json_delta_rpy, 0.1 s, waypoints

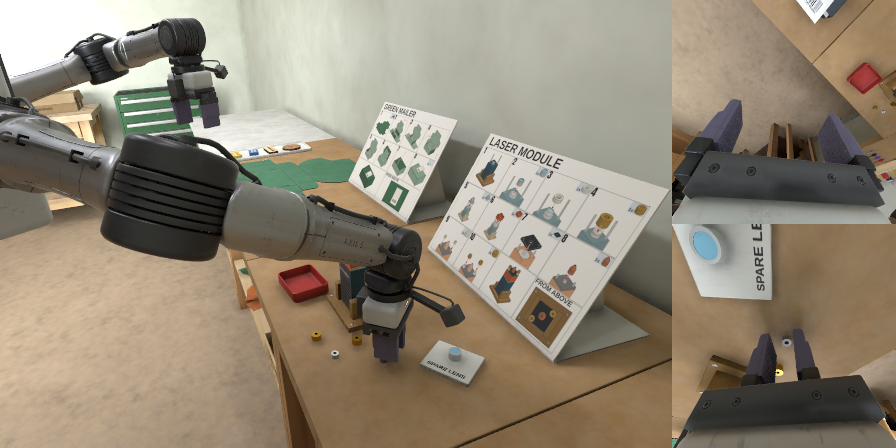R 341 -656 32, 0 0 -100, -97 -26 0, 24. L 441 -80 330, 0 0 -100, 0 -100 0, 94. Base. Camera -128 -963 495, 69 60 -40, 63 -77 -6

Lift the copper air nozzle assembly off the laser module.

{"right": {"position": {"x": 3.3, "y": 4.3, "z": 26.4}, "rotation": {"roll": -0.1, "pitch": -0.2, "yaw": -0.1}, "grip": 0.34}, "left": {"position": {"x": 0.0, "y": -0.2, "z": 0.0}}, "base": {"forward": -0.3, "left": 0.4, "turn_left": -0.1}}
